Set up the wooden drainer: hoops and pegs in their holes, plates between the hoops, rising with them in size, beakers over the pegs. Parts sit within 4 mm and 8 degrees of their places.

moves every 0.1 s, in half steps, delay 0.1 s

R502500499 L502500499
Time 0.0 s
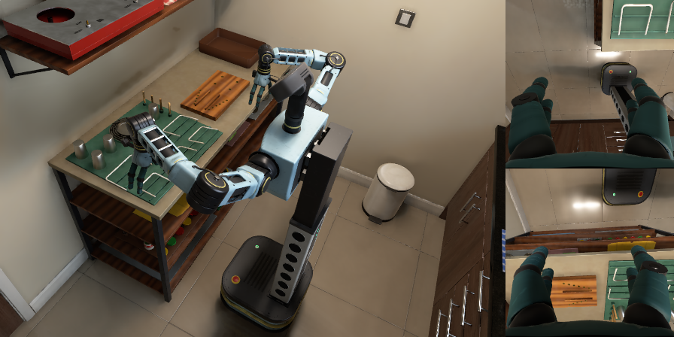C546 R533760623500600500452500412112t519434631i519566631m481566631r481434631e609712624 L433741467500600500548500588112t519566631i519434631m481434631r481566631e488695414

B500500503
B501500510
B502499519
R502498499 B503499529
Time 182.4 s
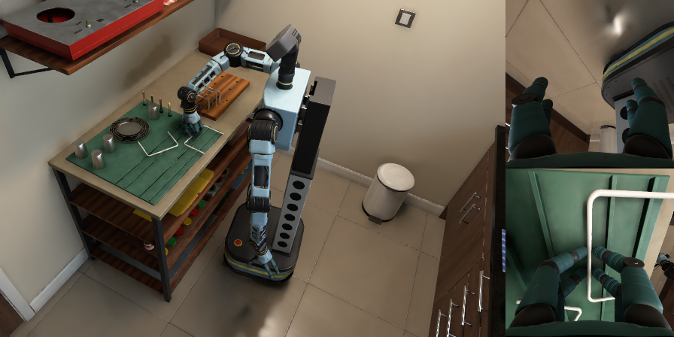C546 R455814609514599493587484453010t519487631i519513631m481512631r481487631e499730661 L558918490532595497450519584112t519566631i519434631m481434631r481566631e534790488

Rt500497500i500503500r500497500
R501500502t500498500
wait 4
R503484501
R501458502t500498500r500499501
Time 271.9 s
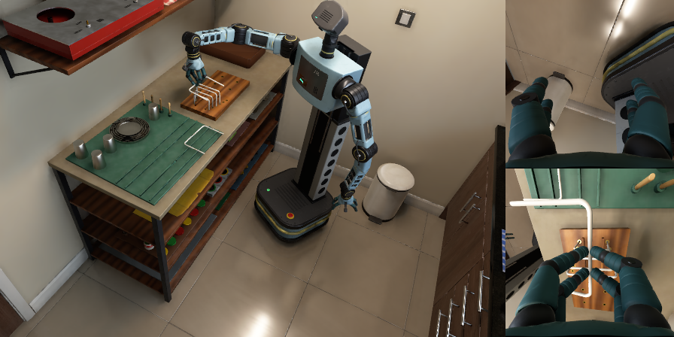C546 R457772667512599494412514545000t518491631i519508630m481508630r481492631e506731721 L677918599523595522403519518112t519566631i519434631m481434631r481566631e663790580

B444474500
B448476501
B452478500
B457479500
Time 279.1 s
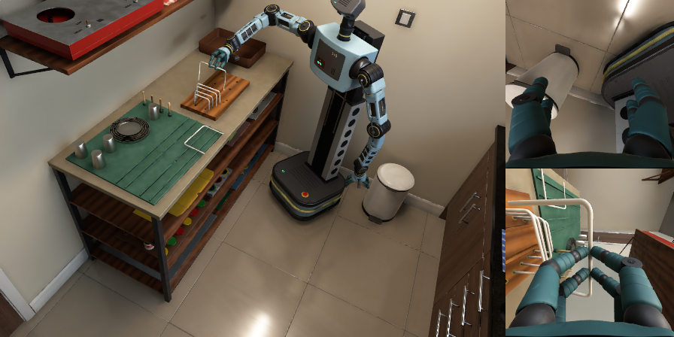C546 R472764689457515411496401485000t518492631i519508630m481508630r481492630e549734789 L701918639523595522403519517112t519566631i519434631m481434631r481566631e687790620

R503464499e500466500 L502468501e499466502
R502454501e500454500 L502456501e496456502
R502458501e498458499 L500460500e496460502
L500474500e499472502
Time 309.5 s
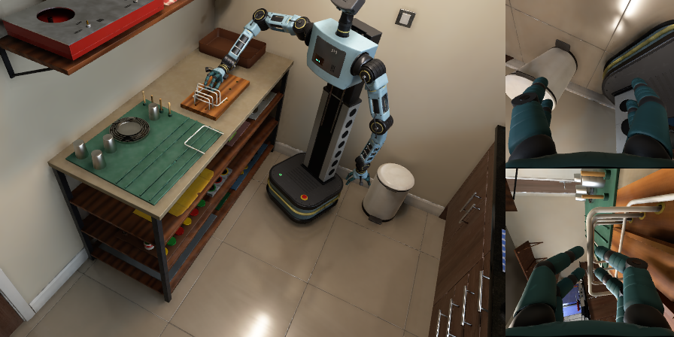C546 R467792681457520412509598518009t518488632i519513631m481513631r481487631e534734771 L700910638521595524402519510112t519566631i519434631m481434631r481566631e687782618

Rt500506500i500495500m500495500r500506500
Rt500506500i500495500m500495500r500506500
Rt500502500i500495500m500495500r500506500
Rt500503499i500497499m500497499r500503499
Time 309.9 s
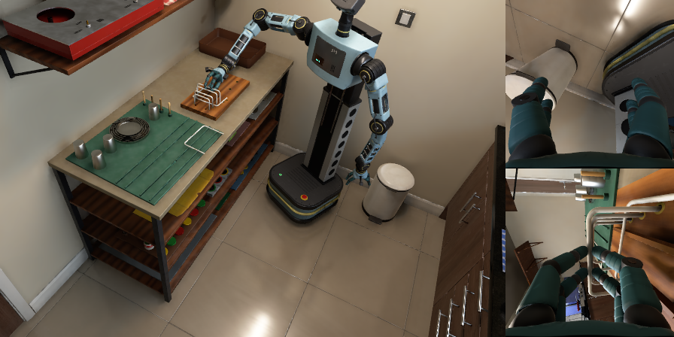C546 R467792681457520412509598518003t518491632i519510632m481510632r481491632e534734771 L700910638521595524402519510112t519566631i519434631m481434631r481566631e687782618

Rt500508496i500490495m500490495r500510495
Rt500512493i500484491m500484491r500516491
Rt500513493i500482490m500482490r500518490
Rt500512494i500483491r500517491
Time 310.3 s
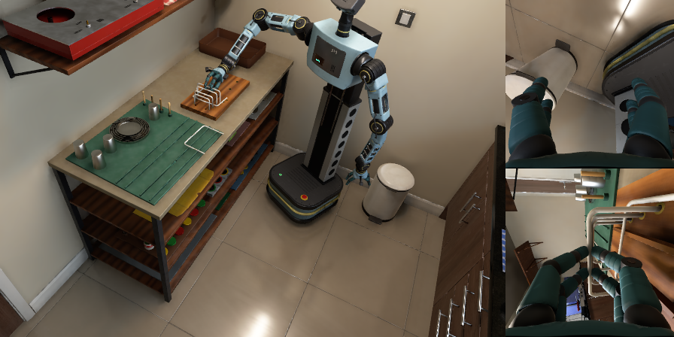C546 R467792681457520412509598518000t518493631i519509631m481509631r481493631e534734771 L700910638521595524402519510112t519566631i519434631m481434631r481566631e687782618

Rr500516492
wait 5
R503496500
R503492500
R503486500
R503484500
R501482498
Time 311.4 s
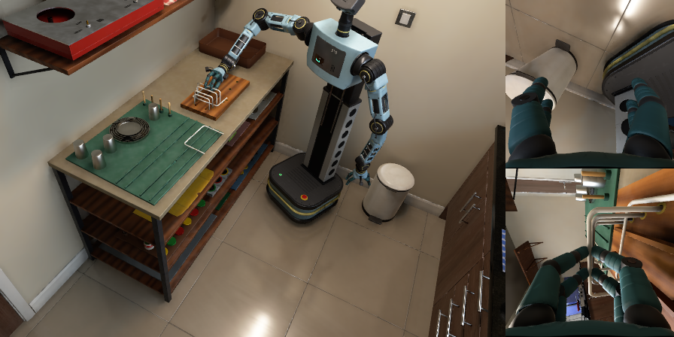C546 R467790681457520412509598518000t518493631i519509631m481509631r481493631e535733772 L700910638521595524402519510112t519566631i519434631m481434631r481566631e687782618

R501482498
R501482498
R502482501
R502482501
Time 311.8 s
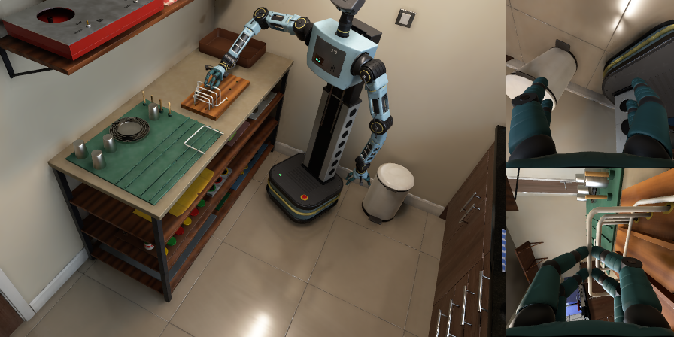C546 R467788681457520412509598518000t518493631i519509631m481509631r481493631e535732772 L700910638521595524402519510112t519566631i519434631m481434631r481566631e687782618

R503484500
R503484500
R501488498
hold
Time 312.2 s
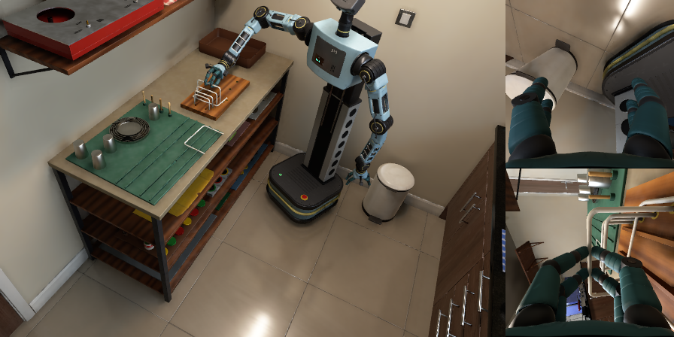C546 R467786681457520412509598518000t518493631i519509631m481509631r481493631e535731773 L700910638521595524402519510112t519566631i519434631m481434631r481566631e687782618

hold
hold
R502478501
R503462500t500511495r500516491
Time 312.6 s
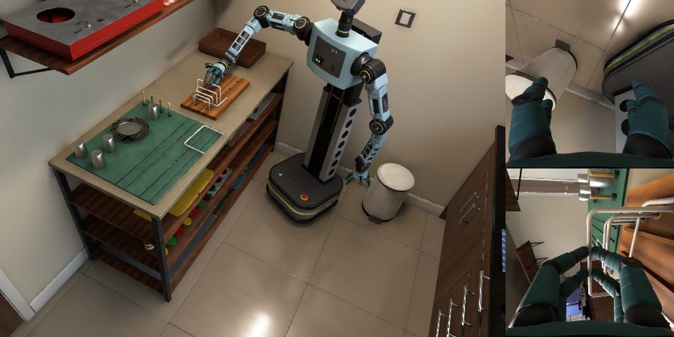C546 R467785681457520412509598518000t518493631i519509631m481509631r481493631e536731773 L700910638521595524402519510112t519566631i519434631m481434631r481566631e687782618

R503454500
R502458501
hold
R502486501
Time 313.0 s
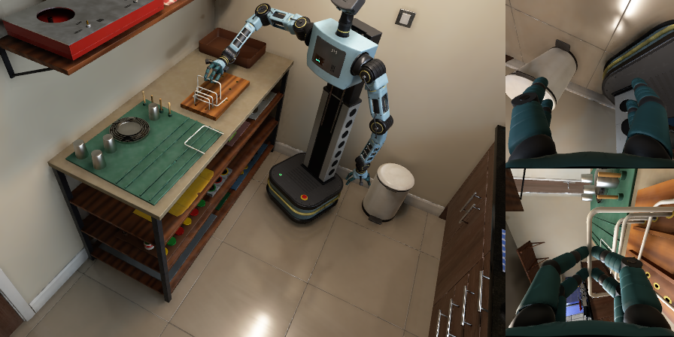C546 R467778681457520412509598518000t518493631i519509631m481509631r481492630e537728776 L700910638521595524402519510112t519566631i519434631m481434631r481566631e687782618

R503494500
hold
hold
hold
B502501500
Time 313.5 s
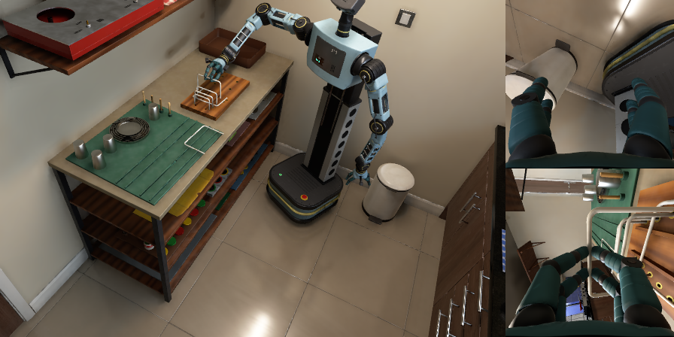C546 R467778681457520412509598518000t518493631i519509631m481509631r481492630e537728776 L700910638521595524402519510112t519566631i519434631m481434631r481566631e687782618

B506503500
B511505501
B516507501
B521509501
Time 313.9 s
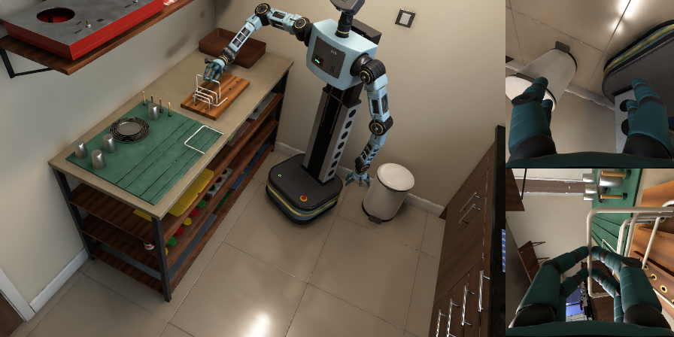C546 R464777675457520412509598517000t518493631i519509631m481509631r481492630e535728771 L697910633521595523402519510112t519566631i519434631m481434631r481566631e685782614

B525511501
B529513501
B533515501
B537516502
